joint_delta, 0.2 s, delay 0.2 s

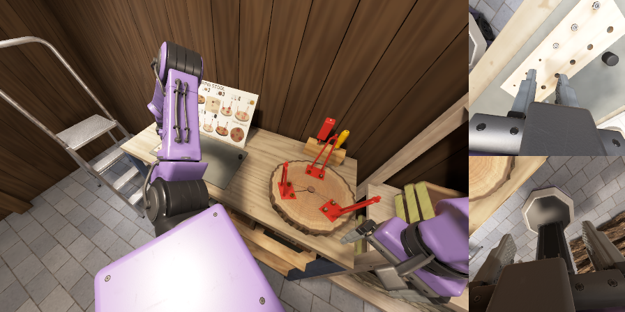R joints 139 27 65 119 104 87 -129, 356 -43 277, 0 0 -100, 0 -100 0, 94. L joints 145 42 -76 93 46 -51 64, 122 716 101, -6 2 -100, 45 90 -1, 29. Torso joints 793. Base. Head 58 49. Camera 91 67 666, 35 56 -75, 85 -53 0

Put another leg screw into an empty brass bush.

R500500499500500500499500 L481584498425510504533500 B500500500
